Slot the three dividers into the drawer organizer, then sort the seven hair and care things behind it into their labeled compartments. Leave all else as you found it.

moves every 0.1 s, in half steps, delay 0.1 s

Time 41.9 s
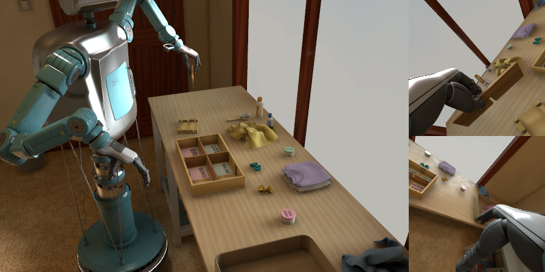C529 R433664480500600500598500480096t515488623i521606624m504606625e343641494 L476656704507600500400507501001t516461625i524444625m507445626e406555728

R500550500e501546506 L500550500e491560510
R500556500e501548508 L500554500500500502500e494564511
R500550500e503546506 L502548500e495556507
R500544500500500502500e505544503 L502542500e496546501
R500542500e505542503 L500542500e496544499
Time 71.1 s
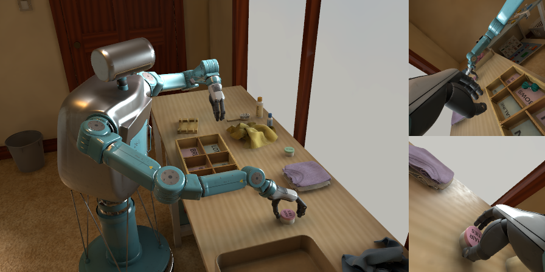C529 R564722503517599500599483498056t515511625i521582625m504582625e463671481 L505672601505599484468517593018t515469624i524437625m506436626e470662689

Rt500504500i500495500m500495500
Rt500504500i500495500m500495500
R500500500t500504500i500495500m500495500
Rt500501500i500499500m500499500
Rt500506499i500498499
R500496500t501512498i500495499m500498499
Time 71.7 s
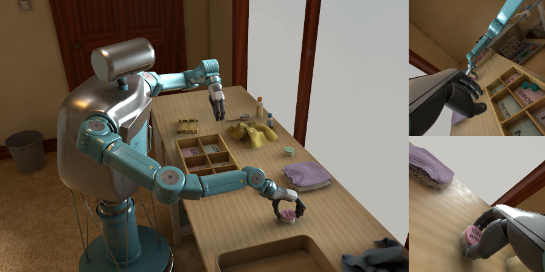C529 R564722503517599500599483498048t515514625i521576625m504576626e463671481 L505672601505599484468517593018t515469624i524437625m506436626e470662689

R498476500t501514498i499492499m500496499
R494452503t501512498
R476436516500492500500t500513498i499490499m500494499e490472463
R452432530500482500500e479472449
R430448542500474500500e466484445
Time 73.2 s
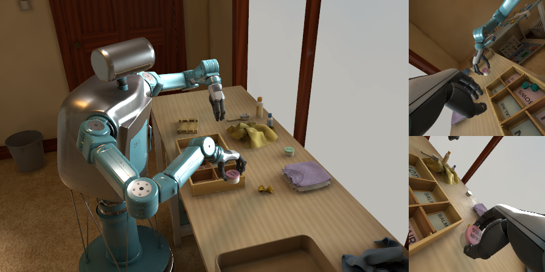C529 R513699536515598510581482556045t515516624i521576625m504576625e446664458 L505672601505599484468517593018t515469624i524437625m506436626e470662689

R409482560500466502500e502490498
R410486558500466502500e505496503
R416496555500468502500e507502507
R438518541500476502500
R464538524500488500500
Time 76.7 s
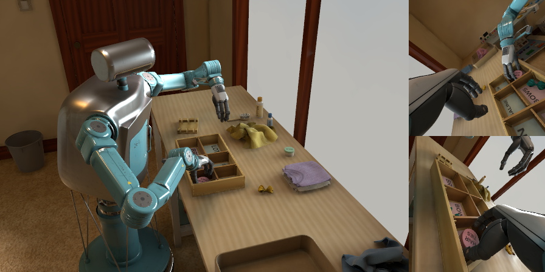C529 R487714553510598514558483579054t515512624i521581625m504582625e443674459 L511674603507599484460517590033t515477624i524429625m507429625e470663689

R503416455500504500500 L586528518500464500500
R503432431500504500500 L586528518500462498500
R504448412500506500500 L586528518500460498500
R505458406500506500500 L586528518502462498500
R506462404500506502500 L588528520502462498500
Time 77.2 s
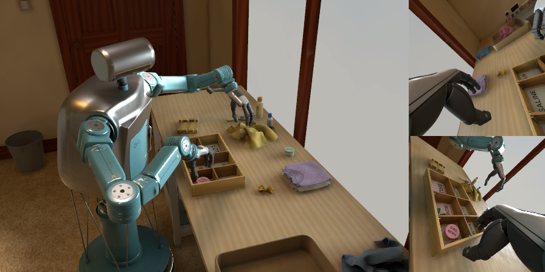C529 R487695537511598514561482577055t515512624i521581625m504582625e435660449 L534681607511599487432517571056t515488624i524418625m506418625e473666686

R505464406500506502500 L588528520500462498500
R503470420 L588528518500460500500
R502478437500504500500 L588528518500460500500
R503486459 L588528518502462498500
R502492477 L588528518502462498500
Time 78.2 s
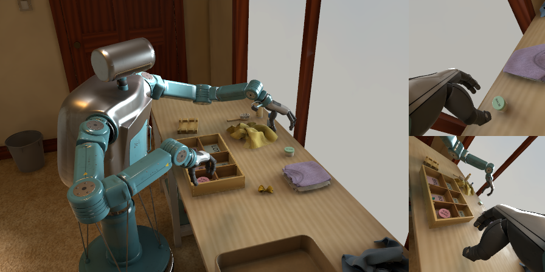C529 R488686514511598513565482574055t515512624i521581625m504582625e416652441 L580697618517599498402517510056t515488624i524418625m506418625e488671662

L531554505500490498500
L515544504
L506528501e500504498
hold
L500502500
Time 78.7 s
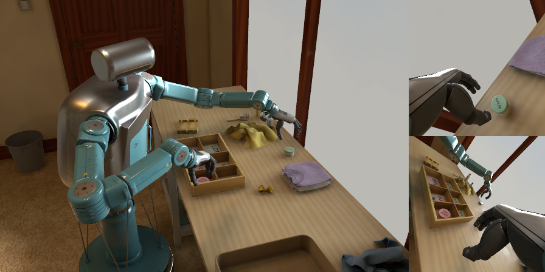C529 R488687514511598513565482574055t515512624i521581625m504582625e416652441 L586707619517598499402517502056t515488624i524418625m506418625e490673655

hold
hold
L502514489
L506528477
L508542472
L506546477
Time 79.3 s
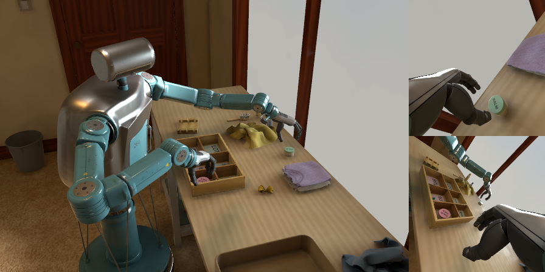C529 R488686514511598513565482574055t515512624i521581625m504582625e416652441 L587710617517598499402517502056t515488624i524418625m506418625e491674653

L502548486
L501542496
L500530500
L500516500t500496500i500503500m500503500
L500508500t500494500i500505500m500505500
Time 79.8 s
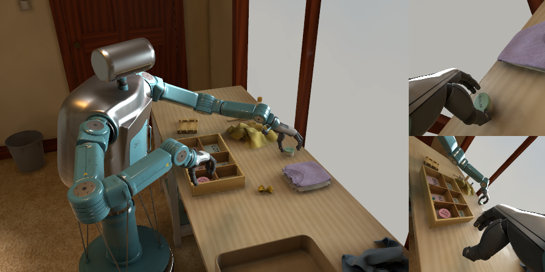C529 R488687514511598513565482574055t515512624i521581625m504582625e416652441 L588721613517598499402517502056t515488624i524418625m506418625e490678648

L500504500t500494500
L500502500i500505500m500505500
Lt500496500i500505500m500505500
hold
Lt500497500i500504500m500505500
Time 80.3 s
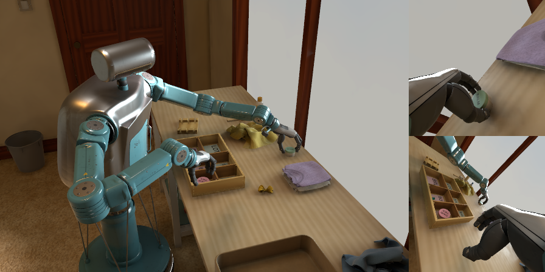C529 R488686514511598513565482574055t515512624i521581625m504582625e416652441 L588723613518598499402518502043t515482624i524424625m506424625e490678648

Lt500501500i500499500m500500501
Lt500495500i500501500m500502500
L500496500t501490499i500503500m500504499
L498478500t501486498i499506499m500506498
L493454497
L477434482500502500500t500487498i499508499m500508498
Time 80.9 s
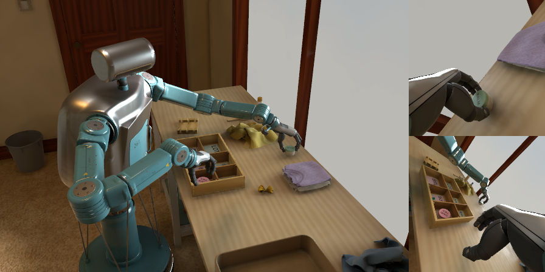C529 R488687514511598513565482574055t515512624i521581625m504582625e416652441 L587719613518598499402518502039t516480624i524426625m506426626e490678648

L454428467500506500500
L433446452500510500500e489500532
L419468442500512502500t501486497e486508527
L413482438500512502500e487514518
R500500500 L412484436500512502500e489514510
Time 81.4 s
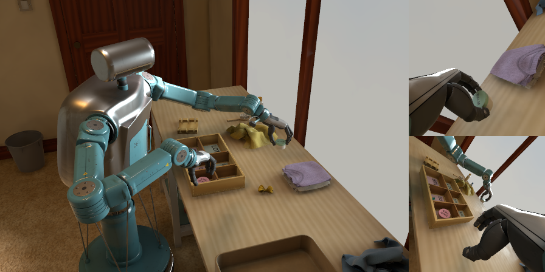C529 R488686514511598513565482574055t515512624i521581625m504582625e416652441 L572706602518598498402518510039t515481624i524427626m507427625e488677655

L412484436500512502500
L412482436500512500500
L410484436500512502500
L412484436500512502500
L412482436500512502500
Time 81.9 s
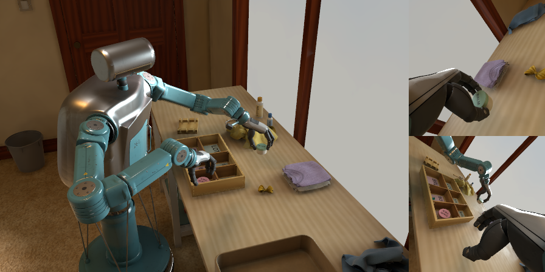C529 R488686514511598513565482574055t515512624i521581625m504582625e416652441 L548701585517598497404518520039t515481624i524427626m507427625e486681655

L412482436498512502500
L413484438500512500500e507504466
L415484437500512500500
L415486437500512502500
L417494439500512502500
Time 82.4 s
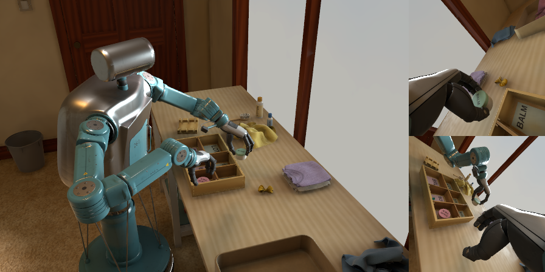C529 R488686514511598513565482574055t515512624i521581625m504582625e416652441 L524696568517598494407518531039t515480624i524427626m507427625e487683647

L438516456500508500500
L463538474500504500500
L484538488
L495526497
L500512500
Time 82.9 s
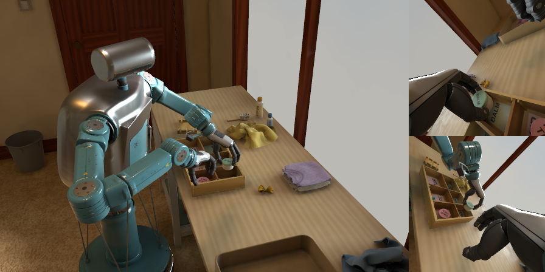C529 R488686514511598513565482574055t515512624i521581625m504582625e416652441 L513702560517598494408518535039t515480624i524427626m507427625e485688639

hold
L500500500
hold
L500502500
L502518500
L502536502
L500548502e488514516
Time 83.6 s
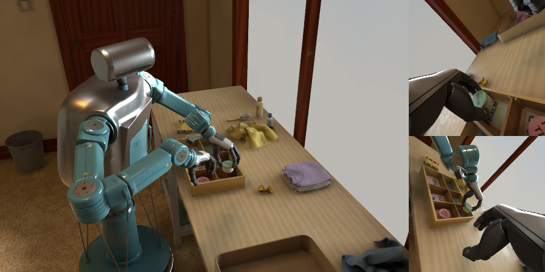C529 R488686514511598513565482574055t515512624i521581625m504582625e416652441 L513706560516598494408518535039t515480624i524427626m507427625e484690640

L500550500
L500550500
L500548500
L500536500
L500522500t501490498i500505499m500506498
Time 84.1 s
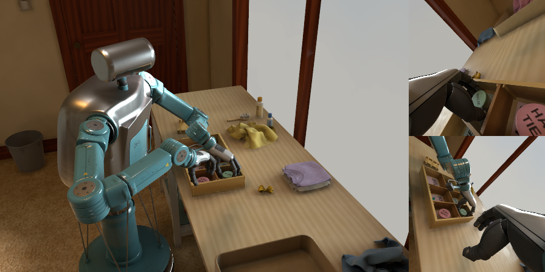C529 R488686514511598513565482574055t515512624i521581625m504582625e416652441 L513719560516598494408517535039t515480624i524427626m507427625e480694643

Lt500497500i500502500m500502500
L498502500t500501500i500499500m500499500
Lt500501500i500498500m500498500
Lt500501500i500498500m500498500
Lt500502500i500498500m500498500
Lt500504500i500496500m500496500
Lt500503500
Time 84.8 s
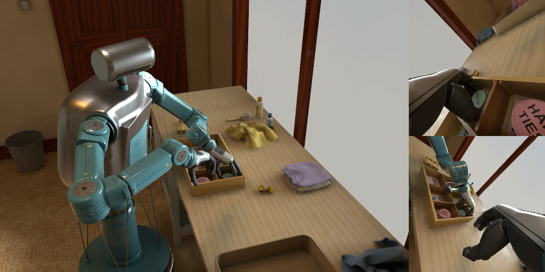C529 R488686514511598513565482574055t515512624i521581625m504582625e416652441 L513721560516598494408518535044t515483624i524425626m507424626e479695643

Lm500498500
hold
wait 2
L500476500
L502450502t500496500i500503500m500503500
L506424509t500494500i500506500m500506500e526468498
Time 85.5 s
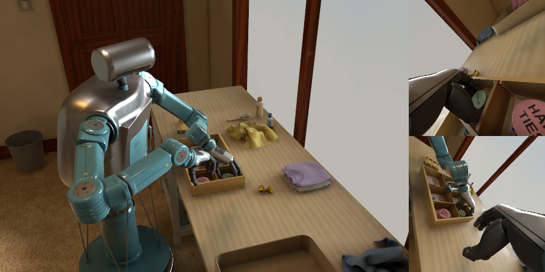C529 R488686514511598513565482574055t515512624i521581625m504582625e416652441 L513719560516598494408517535049t515486624i524421626m507421626e480695643

L512414524e530460507
L525428553500496500500t500495500i500506500m500506500e520464533
L535452577500494502500t500496500i500504500m500505500e506472560
L542472592500492500500t500496500i500503500e493476578
L545484598500492500500i500502499m500502499
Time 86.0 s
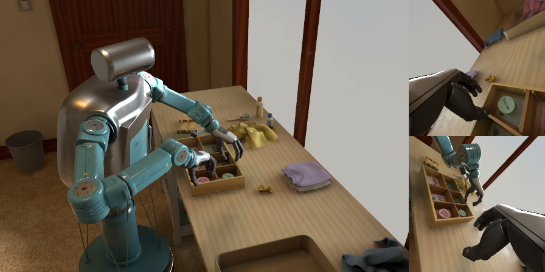C529 R488686514511598514565482574055t515512624i521581625m504582625e416652441 L518701571516598494407517533035t515479624i524429626m507429626e485686649

L545490598500492500500t500493499i499504499m500504499
L545490598500492500500t500499500i500501500m500501500
L545490598500492500500i500499500m500499500
L547488598500492500500
L545488598500492500500i500499500m500499500e467462568
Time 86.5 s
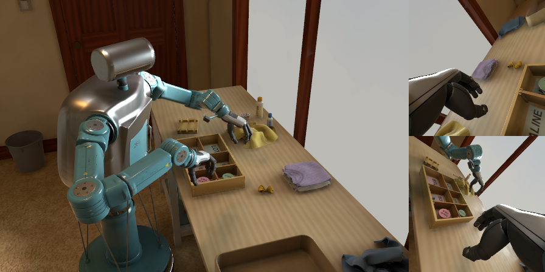C529 R488686514511598514565482574055t515512624i521581625m504582625e416652441 L530697597517598495405517526028t515475624i524432625m507432625e478680671

L545490598502492500500
L545488598502492500500
L545490598500492500500
L545490598500492500500
L545488598500492500500
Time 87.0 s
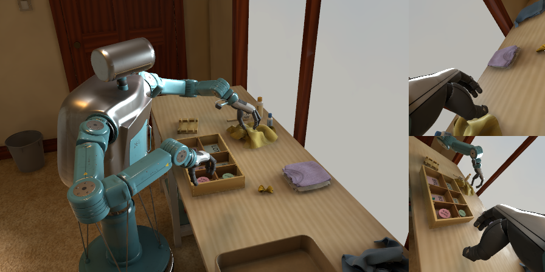C529 R488686514511598514565482574055t515512624i521581625m504582625e416652441 L542694623517599496403517520030t515476624i524431625m507431625e469671687

L545488598500492500500
L545490598500492500500
L545490598500492500500
L547488598500492498500
L547488598502492498500
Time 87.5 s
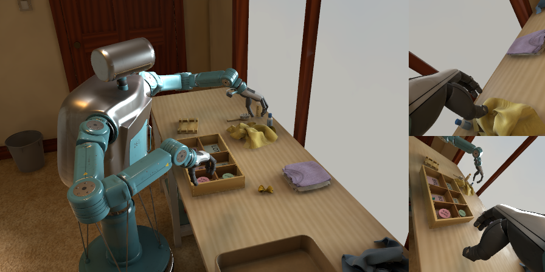C529 R488686514511598513565482574055t515512624i521581625m504582625e416652441 L554691650517599497402517513030t515476624i524431625m507431625e464665694

L545488598502492500500
L545488598500492500500
L545490598500494500500
L544496596502492500500
L541504590502492500500
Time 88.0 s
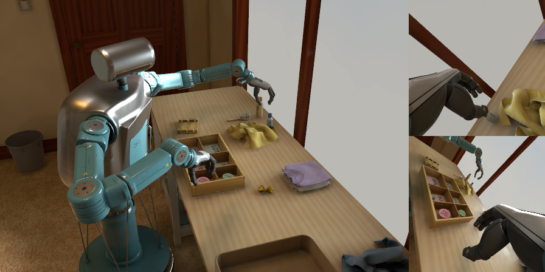C529 R488686514511598513565482574055t515512624i521581625m504582625e416652441 L567688676517599498402517506030t515476624i524431625m507431625e466662693

L531526566502494498500
L519544539e509504492
L507540517
L501524506
L500512500
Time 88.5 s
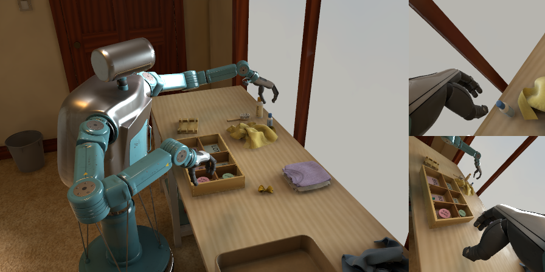C529 R488686514511598513565482574055t515512624i521581625m504582625e416652441 L574695691518598499402518502030t515476624i524431625m507431625e471663689

hold
hold
L500500500
L500504498
L506516487
L512530476
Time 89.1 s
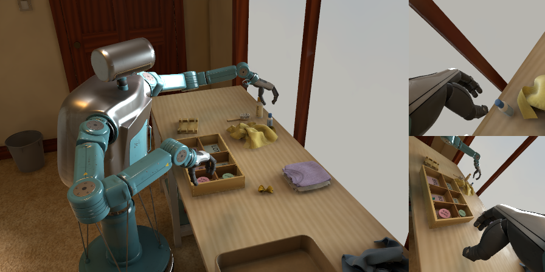C529 R488686514511598513565482574055t515512624i521581625m504582625e416652441 L574697691518598500402518502030t515476624i524431625m507431625e471663689

L512544476
L509550482
L506552489
L503546495
L500532498
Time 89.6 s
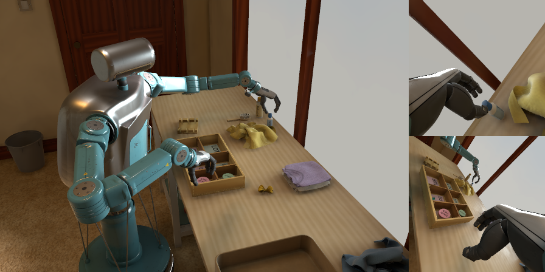C529 R488686514511598513565482574055t515512624i521581625m504582625e416652441 L576708686518598500402518502030t515476624i524431625m507431625e473668685

L498518500t500497500i500502500m500503500
L500508500t500495500i500504500m500505500
L500506500t500495500i500504500
Lt500495500i500504500m500505500
Lt500496500i500504500m500505500
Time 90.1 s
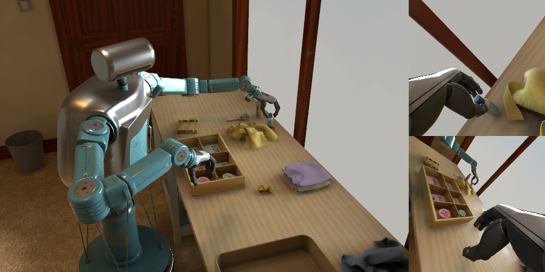C529 R488686514511598513565482574055t515512624i521581625m504582625e416652441 L576713686518598500402518502022t515472624i524434625m507435625e472670685

Lt500496500i500504500m500505500
Lt500498500i500504500m500505500
Lt500501500i500504500m499500500
Li500505500m500499499
Li500505500
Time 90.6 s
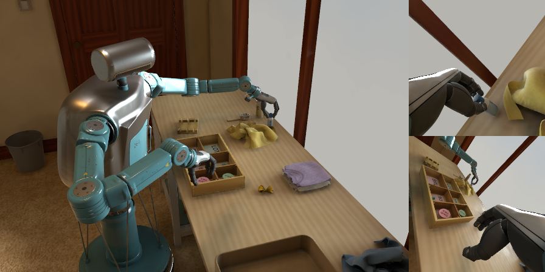C529 R488686514511598513565482574055t515512624i521581625m504582625e416652441 L576713686518598500402518502015t515470625i524440625m507439626e472670685

Li500505500
Lt500498499i500502500
Lt500493498i499501499m500502499
Lt500492498
Li499501499
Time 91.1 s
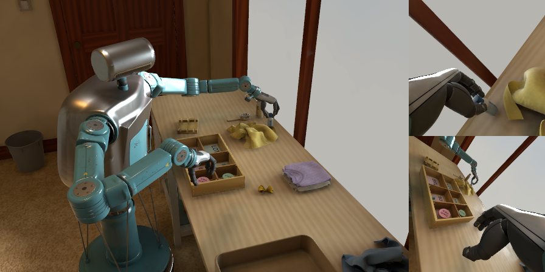C529 R488686514511598513565482574055t515512624i521581625m504582625e416652441 L576713686518598500402518502013t515469624i524444626m507438625e472670685

Lt501493499i500503499m499503499
Lt501493498m499504499
hold
L500496500t500493498i499503499m500505499
L500476500t500493498i499503499m500505498
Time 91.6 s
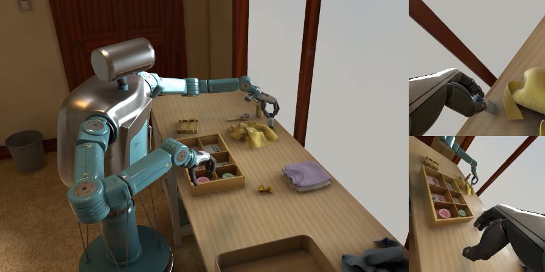C529 R488686514511598513565482574055t515512624i521581625m504582625e416652441 L576713686518598500402518502011t516467624i524444625m506438625e472670685

L500450500
L497424494t500492498m500505498
L489410484m500505498
L471424458500512502500
L454450433498522502500t500491498i499503499m500506498
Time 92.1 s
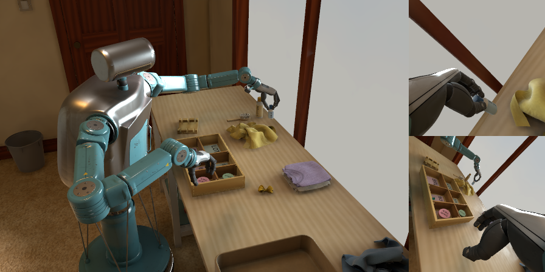C529 R488686514511598513565482574055t515512624i521581625m504582625e416652441 L575698684518598500402518502010t515467624i524445625m506438625e472665687

L444476418498528500500i499504499
L441490413500528500500t500490497
L439498411500528500500t500489497m500507498e468488526
L438498409498528500500
L438498409498528502500m500508497
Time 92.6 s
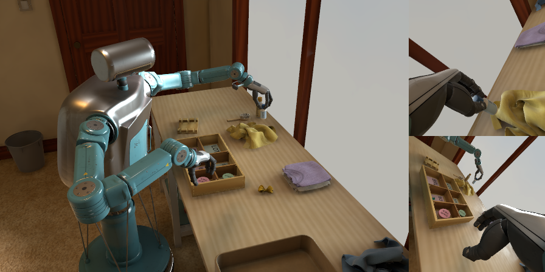C529 R488686514511598513565482574055t515512624i521581625m504582625e416652441 L561691663517598497405518525010t515467624i523445625m506438625e463663695

L440498409498528502500
L440498409498526500500
L440496411498526500500
L439498411498528502500
L440498411500528502500
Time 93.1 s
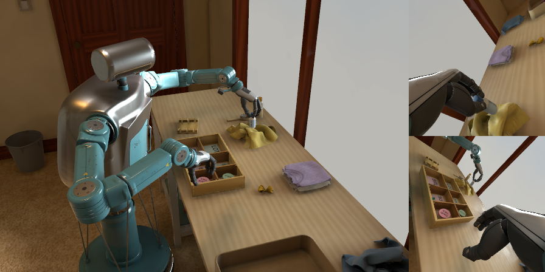C529 R488686514511598513565482574055t515512624i521581625m504582625e416652441 L545690639516598492414518547010t515467624i523445625m506439625e460662697

L440496411500528500500
L440496411498526500500
L440496411498526500500
L440496411500528500500
L440498411500528502500
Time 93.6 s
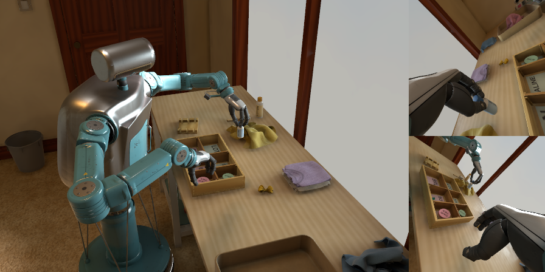C529 R488686514511598513565483574055t515512624i521581625m504582625e416652441 L528689615513598488428518567010t515467624i523445625m506439625e464666693

L440498411498526502500e538520461
L440500411498528500500
L443506414500528500500
L454526433500522500500
L470544452500514500500
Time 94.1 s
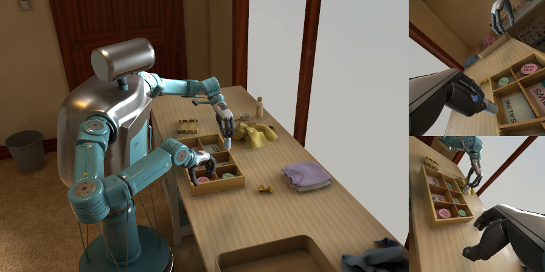C529 R488686514511598513565483574055t515512624i521581625m504582625e416652441 L512689591509599486447517583010t515467624i523445625m506439625e473673682

L484560474
L492566489
L498566498
L500558500
L500542500
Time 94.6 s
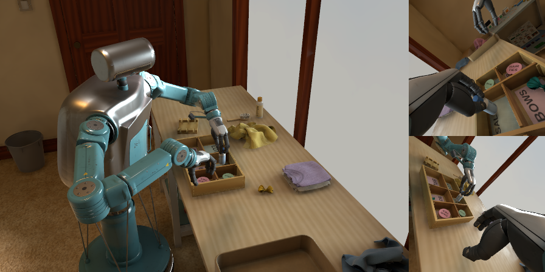C529 R488686514511598513565482574055t515512624i521581625m504582625e416652441 L507704584508599485453517586010t515467624i523445625m506439625e471681679

L500526500t500492497i500502499m500506497
L500512500t500497499i500501500m500502499
Lt500501500i500499500m500499500
Lt500501500i500498500m500499500
Lt500502500i500498500m500498500
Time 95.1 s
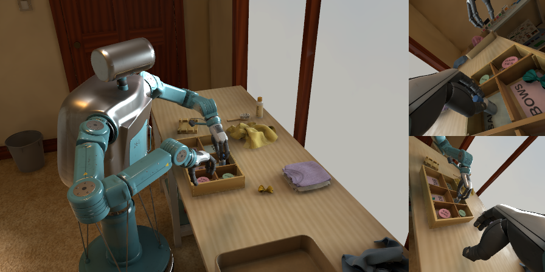C529 R488686514511598513565482574055t515512624i521581625m504582625e416652441 L507711584509598485452517586011t515468624i524445625m507438625e469683679

Lt500502500i500497500m500498500
Lt500505500i500493500m500495500
Lt500504500i500492500m500496500
Lt500502500m500499500
Li500496500
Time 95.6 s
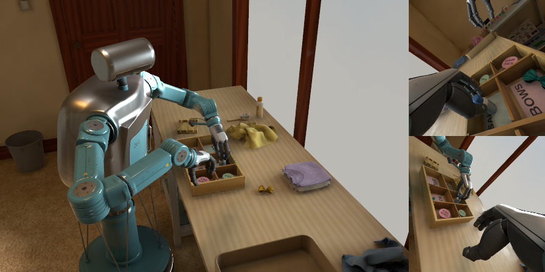C529 R488686514511598513565482574055t515512624i521581625m504582625e416652441 L507711584508599485452517586022t515472624i524438625m507433625e469683679

hold
hold
L500478502t500505500i500494500m500495500
L501452506t500511500i500489500m500489500
L510432523500494500500t500513500i500486500m500487500
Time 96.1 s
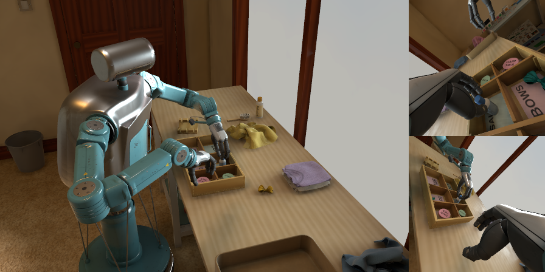C529 R488686514511598513565482574055t515512624i521581625m504582625e416652441 L507708585509599485452517586028t515475624i524432625m507432625e470683679

L520426545500488500500t500510500m500490500
L528444570498480498500
L535466587498476498500
L536480597500474498500
L539484599500472498500
